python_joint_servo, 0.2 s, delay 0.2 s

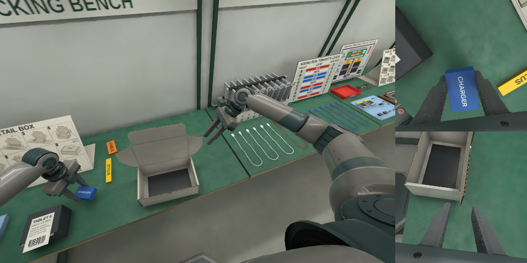R joints 46 51 -48 97 92 -76 -52, 599 -247 192, 4 57 -82, 100 -9 -2, 39. L joints 48 49 -63 93 63 -85 104, 590 355 66, 1 0 -100, 91 -42 0, 49. Torso joints 827. Base. Camera 131 -27 773, 65 -24 -72, -34 -94 0
right.servo_j([0.796, 0.896, -0.836, 1.694, 1.611, -1.319, -0.909])
right.gripper.move(0.039)
left.servo_j([0.838, 0.850, -1.097, 1.626, 1.097, -1.481, 1.819])
left.gripper.move(0.049)
torso.move(0.827)
base.move(0.000, 0.000, 0.000)

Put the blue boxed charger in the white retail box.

left.servo_j([0.843, 0.734, -1.120, 1.865, 1.049, -1.646, 2.263])
left.gripper.move(0.030)
